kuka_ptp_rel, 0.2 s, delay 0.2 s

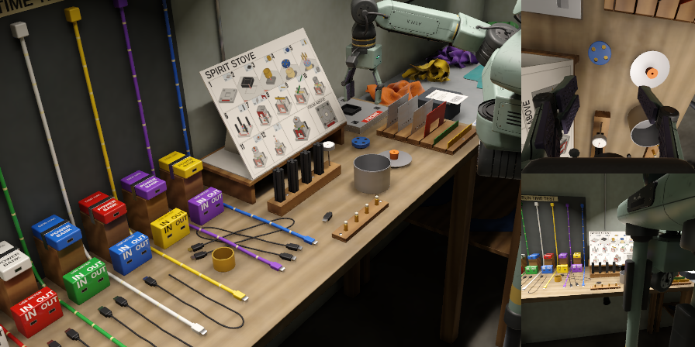R joints 69 110 -71 98 -67 105 -61, 675 -130 1034, 0 -1 -100, -99 -11 0, 75. Torso joints 618. Base. Camera -184 1239 1703, 60 -64 -49, -76 -65 -8

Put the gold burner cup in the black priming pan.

PTP_REL {A1 -5.87, A2 1.56, A3 -0.36, A4 1.07, A5 1.60, A6 -1.28, A7 4.70}
